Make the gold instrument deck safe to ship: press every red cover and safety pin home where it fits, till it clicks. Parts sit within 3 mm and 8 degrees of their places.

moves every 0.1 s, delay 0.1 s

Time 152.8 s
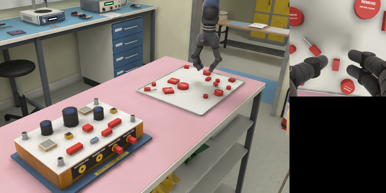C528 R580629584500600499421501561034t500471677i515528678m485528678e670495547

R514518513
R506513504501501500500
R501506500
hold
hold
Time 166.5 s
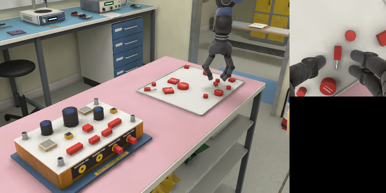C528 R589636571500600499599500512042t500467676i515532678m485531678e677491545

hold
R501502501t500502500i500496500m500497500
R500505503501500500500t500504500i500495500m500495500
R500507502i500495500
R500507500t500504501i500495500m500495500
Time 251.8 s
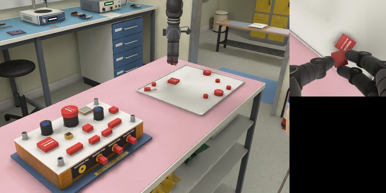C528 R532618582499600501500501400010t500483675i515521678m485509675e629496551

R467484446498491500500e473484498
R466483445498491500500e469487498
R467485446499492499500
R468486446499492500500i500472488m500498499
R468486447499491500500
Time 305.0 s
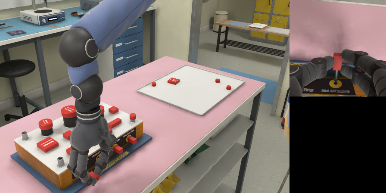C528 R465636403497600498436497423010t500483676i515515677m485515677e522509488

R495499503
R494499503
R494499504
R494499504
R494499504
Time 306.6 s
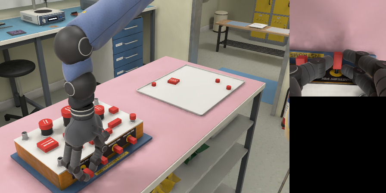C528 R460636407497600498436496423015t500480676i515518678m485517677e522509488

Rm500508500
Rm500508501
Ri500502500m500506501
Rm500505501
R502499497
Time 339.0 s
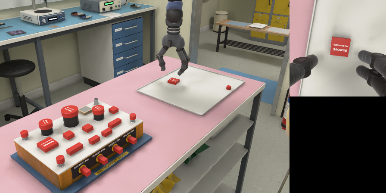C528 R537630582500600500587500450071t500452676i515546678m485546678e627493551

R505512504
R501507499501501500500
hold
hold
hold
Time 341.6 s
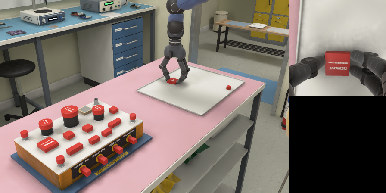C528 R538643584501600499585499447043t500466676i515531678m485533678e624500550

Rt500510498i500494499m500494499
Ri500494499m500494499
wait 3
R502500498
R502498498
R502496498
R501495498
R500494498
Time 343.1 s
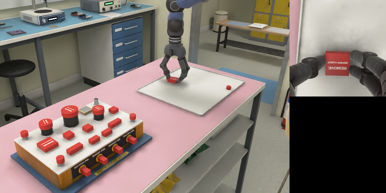C528 R539641584502600499585498447041t500467676i515530678m485531678e625499550

hold
R500493499
R500488498
R497483495500499500500
R493480490500497500500
R487478484500494500500
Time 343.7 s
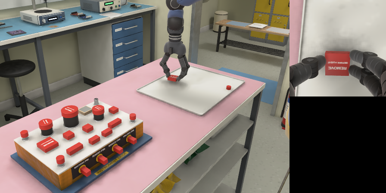C528 R538637583501600499586498448041t500467676i515530678m485531678e626496550

R482480477500492499500e485489498
R476480472500490499500e479490498
R472481468500488500500e477491499
R471484466500488500500
R470484465500488500500
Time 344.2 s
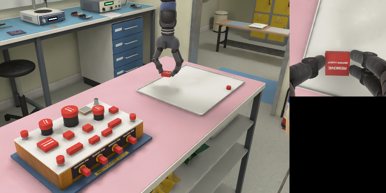C528 R526627570502600500594498465041t500467676i515530678m485531678e617490550

R471486465500487500500
R470487465500487500500
R471488465500487500500
R470489464499487501500e472495493
R470490464499487501500e470493492
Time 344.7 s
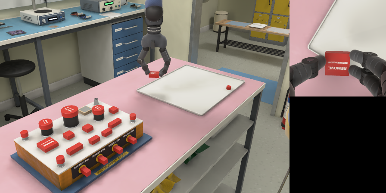C528 R509620551502600501599499488041t500467676i515530678m485531678e604486547

R470490464500487500500e468495491
R470490464500487500500
R470490464500487501500
R469491464500487501500
R469492464500487500500
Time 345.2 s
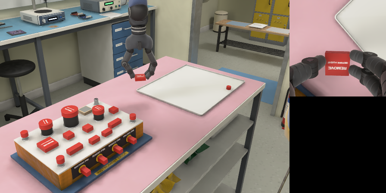C528 R493616532500600501599500513041t500467676i515530678m485531678e588483542

R470493465500487500500
R469494464500487501500e467497485
R470495464500487501500e466496483
R470494464500487501500
R470495463500487501500
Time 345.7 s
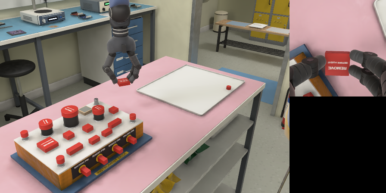C528 R476614514500600501593500537041t500467676i515530678m485531678e570481533

R470495464500487501500
R470498463500486500500
R470499464500487500500
R470500464500487501500
R471502465500487501500
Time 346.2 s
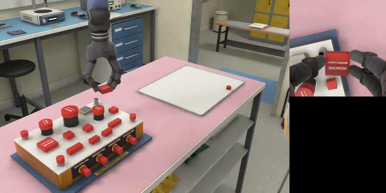C528 R459613495499600501581500559041t500467676i515530678m485531678e552481522

R474505468500488501500
R476507472500490501500
R482510479500493501500
R488512485500495501500e484509485
R495512491
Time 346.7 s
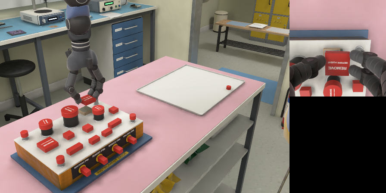C528 R447616482499600500569501572041t500467676i515530678m485531678e541483513

R499508496
R501505498
R500500499
R500498499500499500500
hold
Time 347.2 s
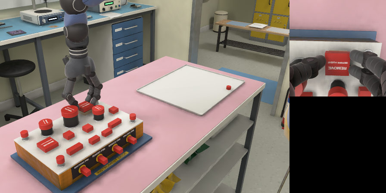C528 R446621480498600500568501574041t500467676i515530678m485531678e539485511

R500498498500500500500
R500499498
R501500499
R501501499
R501502499500501499500
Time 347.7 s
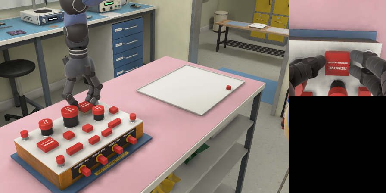C528 R446621480498600500567501574041t500467676i515530678m485531678e539486511

R500503499
R500504498
R500504498
R500504499t500510497m500494499
R500503499
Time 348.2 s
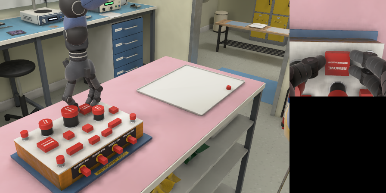C528 R446624480499600500568501573041t500467676i515530678m485531678e538488510

hold
R501500498
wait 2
Rt500512497i500491498m500492498
Rt500520494i500485496m500486497
R500501499t500524492i500482495m500482495
R500503499i500481494
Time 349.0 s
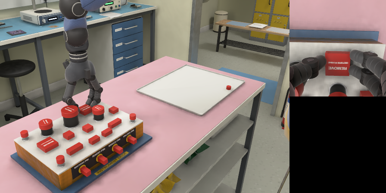C528 R446625480499600500568501573040t500468676i515531678m485532678e538488510

R501504499m500482495
R501504499
Rt500524492i500481495
hold
R501499498
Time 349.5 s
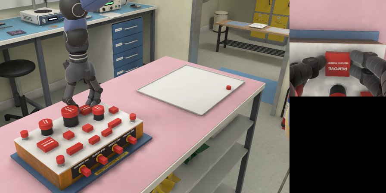C528 R446625480499600500568501573039t500469676i515530678m485531677e538489509

R501495499
R501495499
hold
hold
Rt500512497i500490498m500491498
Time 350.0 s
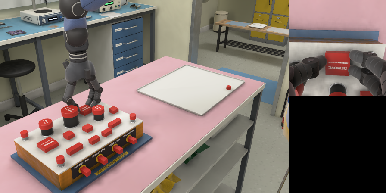C528 R446625480499600500568501573039t500468676i515530678m485531678e538488510

R500497499t500501500i500499500m500500501
R500498499t500499500i500502500m500502500
R500499498t500498500i500503500m500503500
R500499498t500498499
R501497499
R501490499
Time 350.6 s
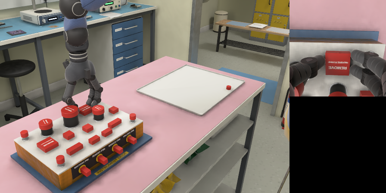C528 R446624480499600500568501573046t500465676i515533678m485534678e538488510

R503483500i500502500
R514480506501503500500t500499501
R527480513500507500500m500501500
R541484520500510500500t500499501
R550488526500512500500
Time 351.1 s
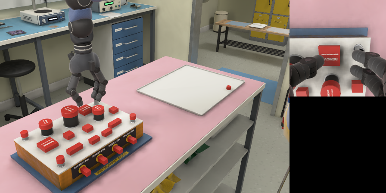C528 R452617483499600501572501570048t500464676i515535678m485535678e545483516

R554492528500514499500
R555494528499514499500e549497532
R555496527499514499500e551497530
R556497528500514499500e551500527
R555499528500514499500e551502524
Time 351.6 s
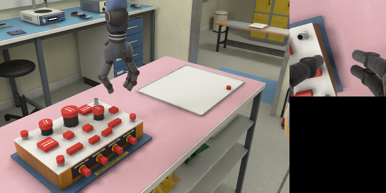C528 R480613498498600500587501550049t500463677i515535678m485535678e572479534

R555500529500514499500
R556501529500514499500
R556500528500514499500
R556501529500514499500e558504515
R556502528500514499500e558503512
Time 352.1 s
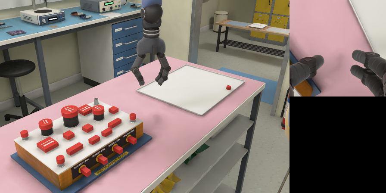C528 R514614516499600501597501523049t500463677i515535678m485535678e609481548

R555503527500514499500e557505509
R556504528500514499500e560505507
R555504529500514499500e559506504
R556505528500514500500e561505501
R555506528500514500500
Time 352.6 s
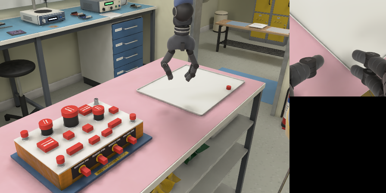C528 R543616532499600500600501497049t500463677i515535678m485535678e642483551

R556506528500514499500
R554507527500514499500
R555508528501514499500
R555509528501514500500e552508488
R555511528500514500500e550507487
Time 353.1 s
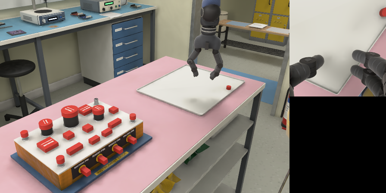C528 R574621548499600500596501471049t500463677i515535678m485535678e673487546

R553513527500513500500e546509487
R550515525501512499500e538508487
R541517520501510499500e529512488
R531518515500508500500e521513491
R518517509501505500500
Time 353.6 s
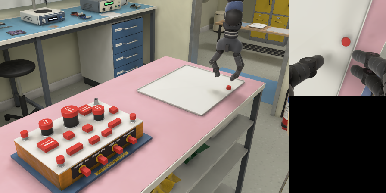C528 R599630561500600500587500451049t500463677i515535678m485535678e692492540

R507513503501502500500
R502507499
hold
R500498498
hold
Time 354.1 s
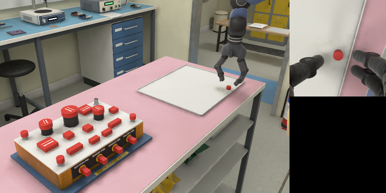C528 R603635563500600500585500448049t500463677i515535678m485535678e693493540

Rt500504500i500495500m500496500
R499500500t500511500i500494500m500489500
R498501500t500505500
R499502499500500499500t500505500i500494500m500495500
R500502499t500501500i500498500
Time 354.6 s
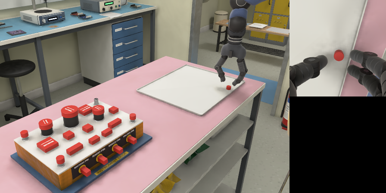C528 R602636564500600500585500448035t500471677i515530678m485526678e691493540

R500501499t500506499i500496499m500497499
R500501498t500502500i500497500m500498500
R501501498t500505499i500495499m500496499
R501502499t500499500i500498500m500500501
R500506499t500499500m500501500
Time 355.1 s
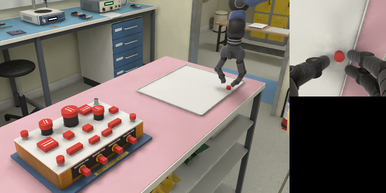C528 R602638564500600500585500448026t500475676i515524678m485523678e691494541

R499509499
R497506501
R494501502
R493498502
R493498502
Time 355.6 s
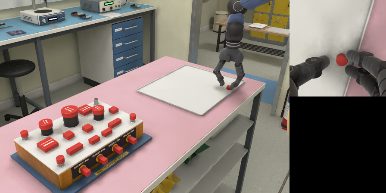C528 R600641565500600500585500448028t500474676i515524678m485525678e687495542

R493498503
R493498503
R494498503
R494499503
R496499501
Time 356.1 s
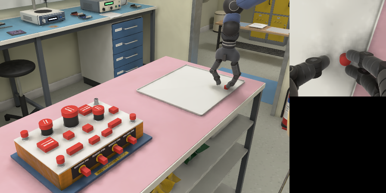C528 R597641567500600500585500448028t500474676i515524678m485525678e683495543

R499498499
R503497497i500501500m500499500
R505498496
R505500496
R504501496
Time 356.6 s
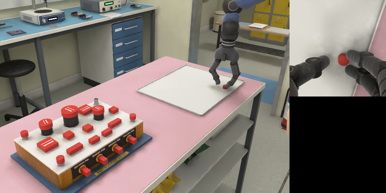C528 R597641567500600500585500448028t500474676i515525678m485525678e684495543

R502502497
R501503498
hold
R501499498
hold
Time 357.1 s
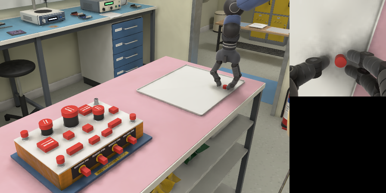C528 R598643566500600500585500448028t500474676i515525678m485524678e685496543

hold
Rt500503500i500496500m500496500
R500499498t500504500i500495500
R500500498500500501500t500504500m500495500
R501501498t500504500i500495500m500495500
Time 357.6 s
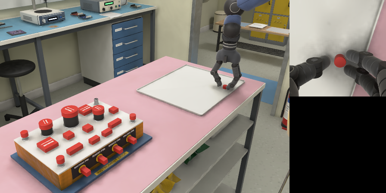C528 R598643566500600500585500448022t500477676i515521678m485521678e685496543

Rt500504500i500495500m500496500
Rt500504500m500495500
R500500499t500505500i500495500m500495500
Rt500502500i500495500m500495500
Rt500501500i500499500m500499500
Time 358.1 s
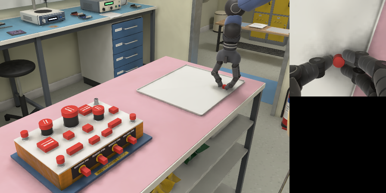C528 R598643566499600500585501448013t500480677i515516678m485515678e685496543

Rt500509496i500493497m500494497
Rt500519492i500487494m500487494
Rt500524488i500483492m500483492
Rt500523490
Ri500483493
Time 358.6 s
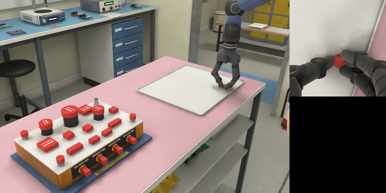C528 R598644566499600500585501448008t500483675i515514677m485513677e685496543

R501498498
R500492498
R497484497
R487477492e493493503
R476474487
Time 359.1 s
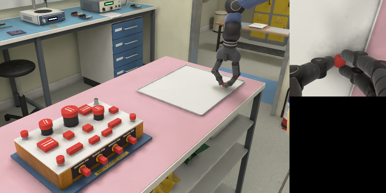C528 R596638565499600500585501448008t500483675i515515678m485513677e686494543

R463474481500499499500
R454475475
R448478472
R446480472499499499500e452494512
R446482471499498499500e449494510
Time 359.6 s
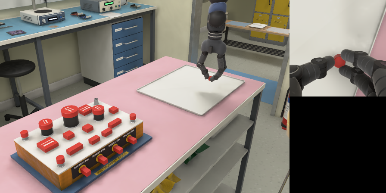C528 R575627554500600500586500449008t500483675i515515678m485513677e673492547

R445483471e447494510
R446485470500499500500e448496507
R445485471500499500500e447496505
R445486471499499500500e446498502
R444487471499498500500e445499500
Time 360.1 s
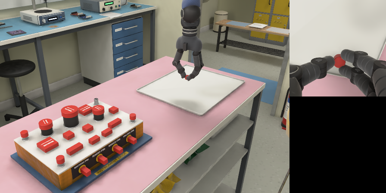C528 R542619538501600499587499451008t500483675i515515678m485513677e638488551

R445488470e444497497
R445489470500499500500
R445489470500499500500
R445490470500499500500
R445491471500499500500
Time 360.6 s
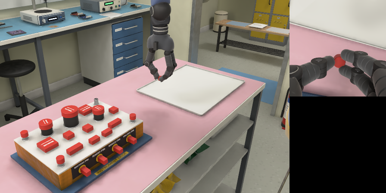C528 R512614522502600499588498453008t500483675i515515678m485513677e607486548

R444492471500498500500e444499485
R444493470e444499482
R444493470i500482492e444502478
R445495470500499500500e446504477
R445497470e445500472
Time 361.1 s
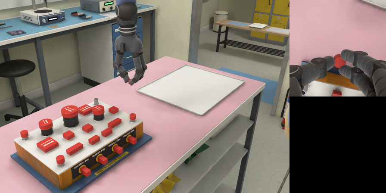C528 R481610507503600498589497455008t500483675i515514677m485513677e576486537

R446501470500498501500e443491467
R448502473e448494467
R456506477500499501500
R468512481
R482515489
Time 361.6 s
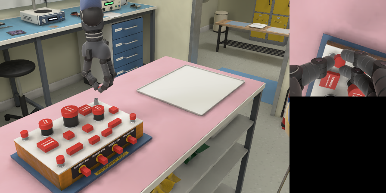C528 R456614494503600497590496457008t500483675i515514677m485513677e551486521

R493512496
R500508499
hold
hold
hold
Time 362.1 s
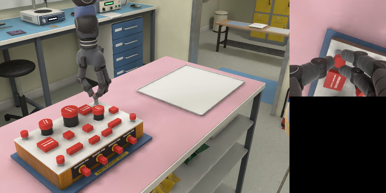C528 R454618493502600498590497457008t500483675i515514677m485513677e549489519

R500500499501500499500
R500501499502500499500
R500502499
R501503498
R501505498
